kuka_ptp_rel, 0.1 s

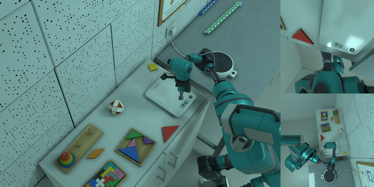R joints 107 82 -37 117 -62 110 -119, 319 -273 96, -2 28 -96, -30 -92 -26, 40. Torso joints 209. Camera 617 500 1326, -7 -55 -83, -99 11 1

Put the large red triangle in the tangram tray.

PTP_REL {A1 7.10, A2 -4.26, A3 -8.42, A4 -0.98, A5 -0.86, A6 -1.42, A7 5.13}
SET_torso({t1 -1.6})
